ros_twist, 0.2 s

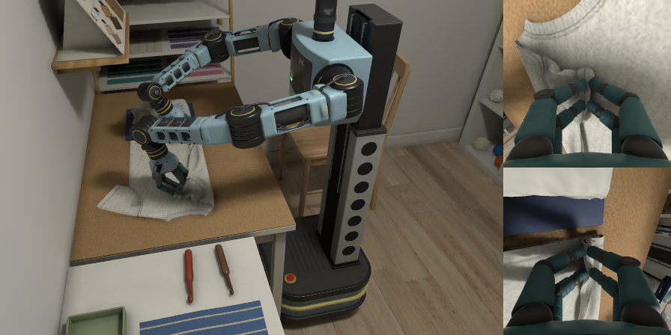R 468 -165 803, -52 0 -86, -86 1 52, 0, tips 19 -9 128, 19 7 128, -19 9 129, -19 -6 128. L 536 126 803, -29 8 -96, 92 -25 -30, 0, tips 19 9 129, 19 -7 128, -19 -8 130, -19 6 128. Base. Camera 533 1155 1640, -18 -78 -60, -98 22 0

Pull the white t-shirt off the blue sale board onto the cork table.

right_twist: {linear: {x: 0.002, y: -0.001, z: 0.007}, angular: {x: -0.01, y: -0.14, z: 0.00}}
right_gripper: {position: 0.000}
right_thumb: {thumb_x: 0.000, thumb_y: -0.052, thumb_z: 0.028}
right_index: {index_x: 0.000, index_y: 0.071, index_z: 0.045}
right_middle: {middle_x: 0.000, middle_y: 0.070, middle_z: 0.048}
right_ring: {ring_x: 0.000, ring_y: -0.070, ring_z: 0.045}
left_twist: {linear: {x: 0.014, y: -0.003, z: 0.006}, angular: {x: -0.01, y: -0.07, z: 0.00}}
left_gripper: {position: 0.000}
left_thumb: {thumb_x: 0.000, thumb_y: 0.046, thumb_z: 0.021}
left_index: {index_x: 0.000, index_y: -0.063, index_z: 0.036}
left_middle: {middle_x: 0.000, middle_y: -0.064, middle_z: 0.036}
left_ring: {ring_x: 0.000, ring_y: 0.063, ring_z: 0.036}
cmd_vel: {linear: {x: 0.000, y: 0.000}, angular: {z: 0.00}}
